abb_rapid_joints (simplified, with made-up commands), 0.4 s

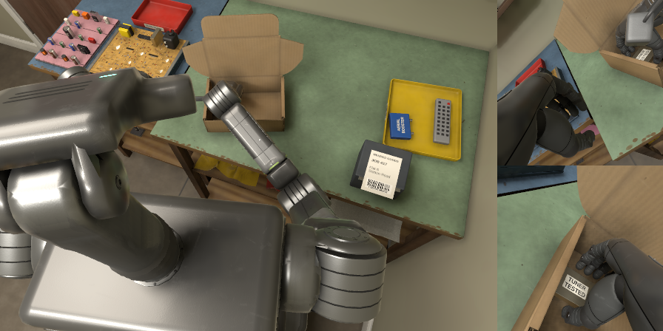R joints 35 -4 -44 84 -3 -78 42, 522 63 798, 3 6 -100, 100 9 3, 57, tips 15 11 124, 21 82 126, 3 82 126, -13 83 122, -28 84 110. L joints 32 58 -31 123 49 -70 27, 450 246 908, 7 -2 -100, -94 34 -7, 30, tips 15 -24 124, 21 -69 125, 4 -69 125, -12 -70 122, -28 -72 110. Torso joints 289. Base. Camera -45 -140 1621, 42 12 -90, 12 -99 -7
T_ROB_R: MoveAbsJ [35.4,-4.5,-43.5,83.6,-3.0,-78.5,41.5], v10, fine, tool0;
T_ROB_R: g_MoveTo 56.7;
T_ROB_R: Set_thumb [14.8,10.7,124.3];
T_ROB_R: Set_index [20.8,82.5,125.8];
T_ROB_R: Set_middle [3.4,82.3,125.6];
T_ROB_R: Set_ring [-13.0,82.6,121.9];
T_ROB_R: Set_little [-28.0,84.4,109.6];
T_ROB_L: MoveAbsJ [31.9,57.7,-31.0,122.8,49.1,-69.7,26.9], v10, fine, tool0;
T_ROB_L: g_MoveTo 29.8;
T_ROB_L: Set_thumb [15.3,-24.5,124.4];
T_ROB_L: Set_index [21.1,-69.3,125.2];
T_ROB_L: Set_middle [3.7,-69.2,125.0];
T_ROB_L: Set_ring [-12.3,-69.5,121.5];
T_ROB_L: Set_little [-27.6,-72.0,109.7];
Set_torso [289.1];
Set_base [0.0,0.0,0.0];

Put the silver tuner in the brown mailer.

T_ROB_R: MoveAbsJ [39.5,-2.4,-46.0,87.1,0.9,-83.4,43.8], v80, fine, tool0;
T_ROB_R: g_MoveTo 56.1;
T_ROB_R: Set_thumb [15.1,11.0,124.3];
T_ROB_R: Set_index [20.7,82.7,125.8];
T_ROB_R: Set_middle [3.4,82.4,125.6];
T_ROB_R: Set_ring [-13.0,82.8,121.9];
T_ROB_R: Set_little [-27.8,83.9,109.3];
T_ROB_L: MoveAbsJ [32.0,57.7,-30.9,122.9,49.2,-69.9,26.9], v10, fine, tool0;
T_ROB_L: Set_thumb [15.4,-24.4,124.4];
T_ROB_L: Set_index [21.1,-69.2,125.1];
T_ROB_L: Set_middle [3.7,-69.5,125.3];
T_ROB_L: Set_ring [-12.3,-69.6,121.5];
T_ROB_L: Set_little [-27.5,-72.0,109.7];
Set_torso [288.1];
